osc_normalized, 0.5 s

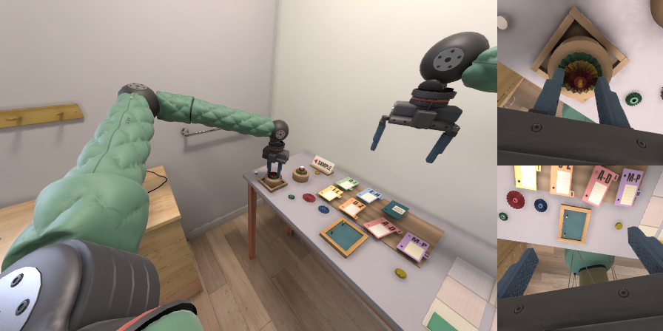R 696 -57 313, 0 0 -100, 0 -100 0, 110. L 742 327 67, 0 0 -100, 7 -100 0, 38. Camera 137 53 523, 69 48 -54, 57 -82 0

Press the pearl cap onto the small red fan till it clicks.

[-0.001, -0.002, 0.001, 0.000, 0.000, 0.000, -1.00, 0.069, 0.341, 0.189, -0.002, 0.001, -0.050, 0.55]
